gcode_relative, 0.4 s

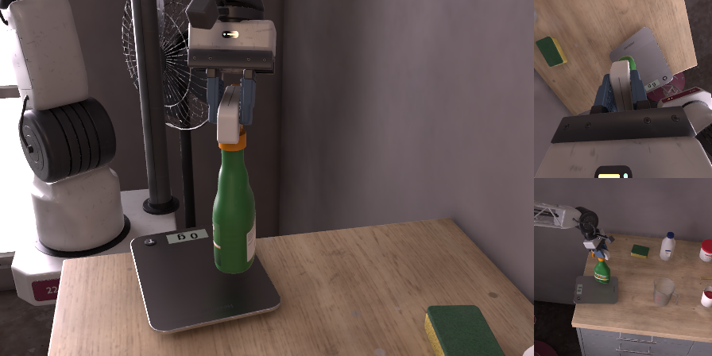R 568 263 255, 39 -11 -91, -29 -96 -1, 24. Camera 1200 168 498, -87 19 -46, 21 98 1

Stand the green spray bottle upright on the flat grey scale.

G91 G1 X0.3 Y-34.9 Z-13.4 A0.0 B0.0 C0.0 S17.9
